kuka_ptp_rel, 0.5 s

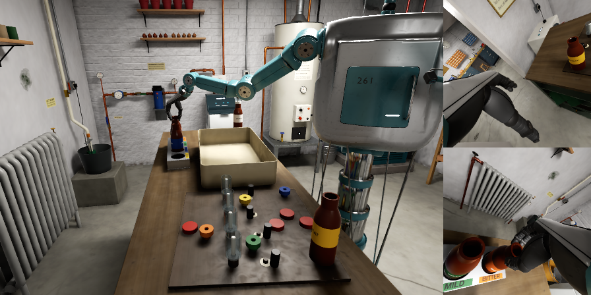R joints -20 48 92 54 17 -65 8, -23 -866 163, 0 0 -100, -7 -100 0, 28, tips 17 24 124, 24 67 125, 6 67 125. L joints 64 38 -68 125 38 -97 73, 436 130 260, 0 0 -100, -100 0 0, 96, tips 15 12 123, 21 -106 124, 4 -106 125. Torso joints 474. Base. Camera 1066 -166 453, -87 -35 -34, -37 93 -1

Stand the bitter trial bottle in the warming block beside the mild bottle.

R: PTP_REL {A1 -1.01, A2 0.51, A3 1.14, A4 2.84, A5 0.17, A6 -3.40, A7 0.34}
R: GRIP(47.7)
R: SET_thumb({thumb_x -1.1, thumb_y -9.8, thumb_z 0.3})
R: SET_index({index_x 0.2, index_y 13.7, index_z 0.2})
R: SET_middle({middle_x 0.0, middle_y 10.2, middle_z 0.3})
L: PTP_REL {A1 -0.03, A2 0.10, A3 0.02, A4 0.00, A5 0.02, A6 0.11, A7 -0.04}
